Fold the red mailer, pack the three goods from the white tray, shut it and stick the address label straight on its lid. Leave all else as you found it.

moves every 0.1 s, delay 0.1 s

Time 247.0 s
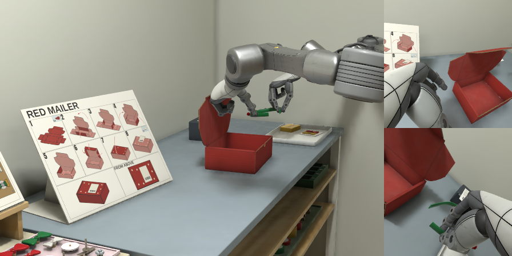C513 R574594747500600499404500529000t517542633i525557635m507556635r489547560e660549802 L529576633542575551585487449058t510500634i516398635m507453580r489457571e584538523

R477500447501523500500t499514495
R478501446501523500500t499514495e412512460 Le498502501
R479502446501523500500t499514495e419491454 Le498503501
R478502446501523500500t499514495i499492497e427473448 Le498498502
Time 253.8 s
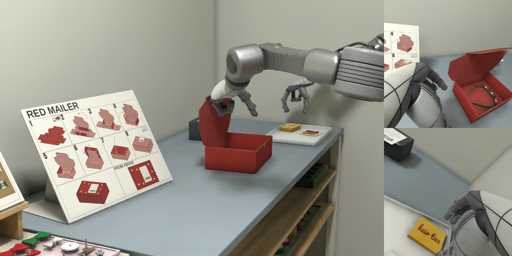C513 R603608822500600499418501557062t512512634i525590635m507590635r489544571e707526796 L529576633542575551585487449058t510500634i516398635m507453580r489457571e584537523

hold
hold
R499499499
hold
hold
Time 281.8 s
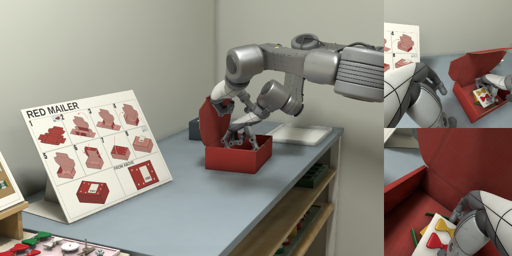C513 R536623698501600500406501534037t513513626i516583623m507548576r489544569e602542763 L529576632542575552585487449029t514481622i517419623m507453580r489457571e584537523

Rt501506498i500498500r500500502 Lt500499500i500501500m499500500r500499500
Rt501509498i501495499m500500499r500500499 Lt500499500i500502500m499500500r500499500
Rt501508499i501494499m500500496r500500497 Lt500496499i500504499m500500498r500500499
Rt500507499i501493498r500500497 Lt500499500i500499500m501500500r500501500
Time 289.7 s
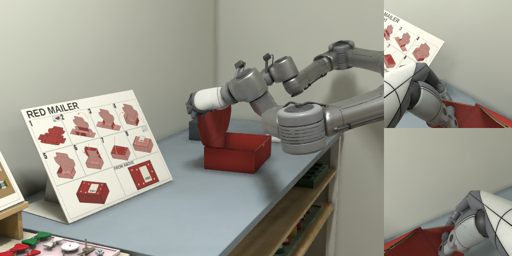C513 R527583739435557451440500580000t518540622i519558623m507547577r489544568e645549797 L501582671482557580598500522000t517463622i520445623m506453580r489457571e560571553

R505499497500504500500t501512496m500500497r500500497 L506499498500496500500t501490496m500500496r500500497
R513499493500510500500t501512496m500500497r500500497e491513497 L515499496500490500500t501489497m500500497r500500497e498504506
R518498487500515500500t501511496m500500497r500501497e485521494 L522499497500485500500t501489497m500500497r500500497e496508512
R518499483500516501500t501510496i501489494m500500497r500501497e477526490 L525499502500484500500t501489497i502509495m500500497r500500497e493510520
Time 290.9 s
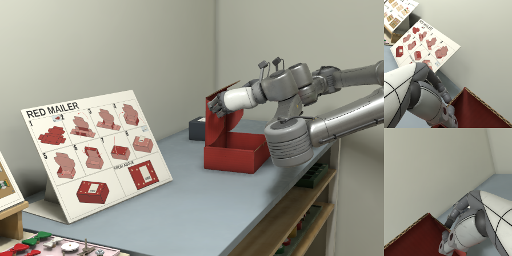C513 R535583725415548478475500597000t518542623i521565625m507548568r489547560e626579783 L516582677449547572581499558000t517463624i519440624m507453569r489455561e558589574

R526517480498499507500t501510495e512558484 L533518498506502504500t501489494e527558506
R531525479498498508500e523568481 L537527495507503505500t501488494i503516493e539568501
R528531482498497510500e533571478 L534531496508502506500t501488494e545565496
R522532485497497512500t501512494e540566478 L527533498510502507500t502487494e549558493
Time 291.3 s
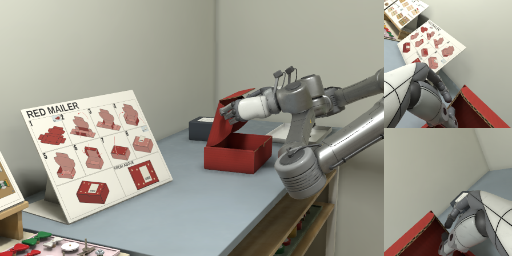C513 R547591720410537478477500597000t518540624i522564624m507548568r489547560e635604777 L529590673446536576581499559002t517464624i519441622m507451568r489453560e572613574

R516530488497498513500t501513494e542556479 L520530499511502507500t501487494e550550491
R511527490497498512500t501512494e539544482 L515527500510502507500t501487494e547542491
R508524492498497509500t501512494e536534484 L511524501507502506500t501487494e543533494
R507522494498497506500t502513493e533528485 L509522501505503504500t501487494e539528496
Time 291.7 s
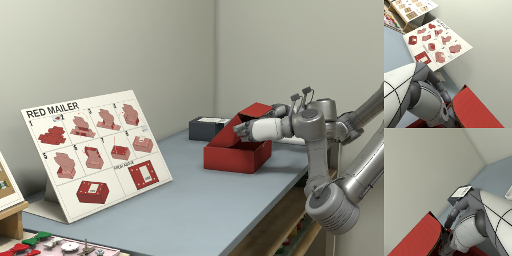C513 R552600718405522477477500597000t518540624i522563624m507548568r489547560e651623769 L534599671443522579581499559002t517465624i520442622m507451568r489453560e591631571

R505517498499498504500t502513493e527521488 L505517499504503502500t501487494e532521496
R504509503e521512495 L501509495502502501500t501487494e521512495
R503503504e513505499 L499502495e511505495
L500500498t502486494i502511496
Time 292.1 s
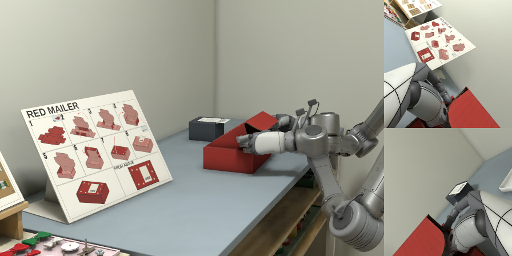C513 R555605719404517476476500597000t518540623i522560624m507548568r489547560e660629766 L535604669443517581582499558000t517465623i520445622m507451568r489453560e601637569

Rt501513494i499488494 Lt502487495
R500500499 Lt501487495
hold
Rt501513494
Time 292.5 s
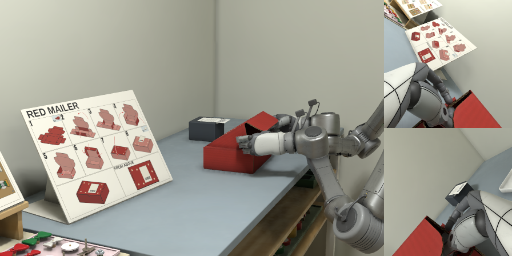C513 R555605719405517476475500597000t518540623i519560623m507548568r489547560e660629766 L535605668443517581582499558000t517464623i521445623m507451568r489453560e601637569

Rt501506498i501494498 Lt501494498i500506498
Rt500500501i500499500 Lt500501500i499500500
Rt500499500i500501500 Li500499500
Lt500501500
Rt500499499i500501500 Lt500501500i501499500
Rt500499500i500501500 Lt500502500i500498500
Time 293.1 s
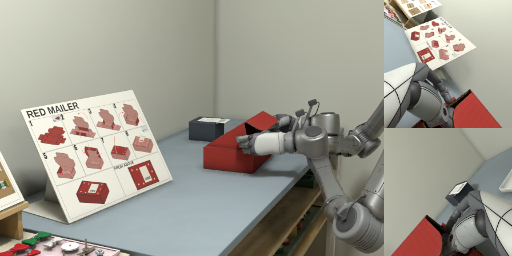C513 R555605719405517475475500597001t518538623i519561623m507548568r489547560e660629766 L535605669444517581582499557003t517466623i521443623m507451568r489453560e601637569

Rt499494499i499505500m500500501r500500501 Lt499505500i500494500m500500501
Rt499492499i499510500m500499506r500498505 Lt499507499i499486500m500501505r500502505
Rt499491499i498514500m500498508r500497507 Lt499508499i497483500m500501506r500503507
Ri499509501m500498508r500497507 Lt500504499i497488500m500500506r500502508
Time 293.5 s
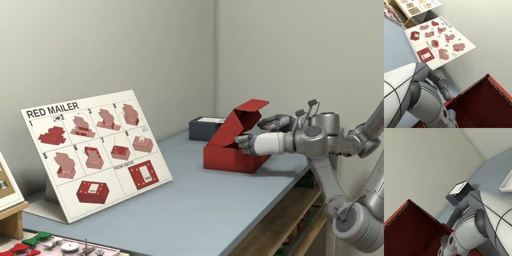C513 R554605719405518475475500597014t516530622i518573623m507547574r489544566e660629766 L535605669444517581582499557017t516473622i519428623m507452573r489456566e601637569

Ri500503501m500500506r500499506 Li498496500m500500506r500501506
Ri500498500m500501504r500500504 Lt500498500m500501505r500500504
R510497501500498499500i500498500m500501503r500500503e512504499 L506497492499502500500i499502501m500501505
R527492505501495497500e532510497 L516492478497505499500
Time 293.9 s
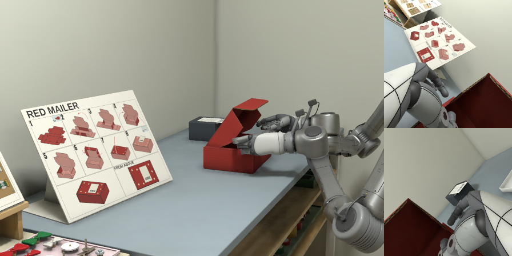C513 R555605719405518474474500596016t516528622i518573624m507547579r489544571e662630766 L536604668445517582583499556017t516473622i518426623m507453579r489456570e601636567

R531488512503492493500e536503507 L515487470493507497500t500499500r500500501
R518485519506491490500e519482526 L501485474489509495500
R502484524507490487500 L486484481486511494500
R495485525508490486500 L480485484485511494500
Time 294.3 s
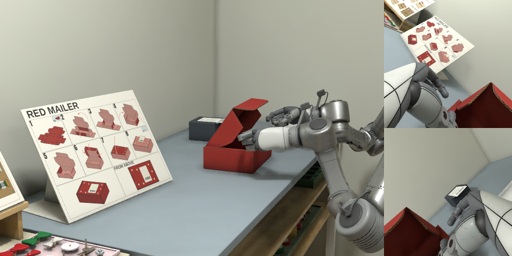C513 R563600727414535463460498592016t516528622i517573624m507547580r489543571e671624775 L536599657459534584590501543016t516472622i517427624m507453580r489456571e595626552

R496484524508490486500 L481484483485510495500e468447467
R498483524508490486500 L483483483485510495500
R498483524508490486500 L483484484484510495500
R497484524508490486500 L482484484484510495500
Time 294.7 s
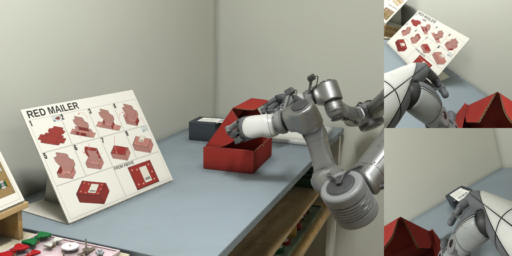C513 R562595735427553457448497585016t516528622i517573624m507547580r489543571e671603791 L530595651472552581595502531016t516472622i517427624m507453580r489456571e584604539

R496485524508490486500 L481484484485510494500
R496484524508490486500 L481484484485510494500
R497487519506492489500 L486487488488508496500
R500492510503496494500 L493493493494504498500
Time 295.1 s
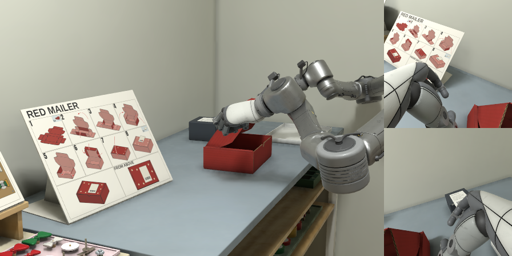C513 R560590745445570455436500577016t516528622i517573624m507547580r489543571e672580800 L523589645488570571599500517016t516472622i517427624m507453580r489456571e578582532

hold
R501499500
hold
R498489493505498498500t500497500i500503500 L497499501497505501500t500503500i500497500e497490500
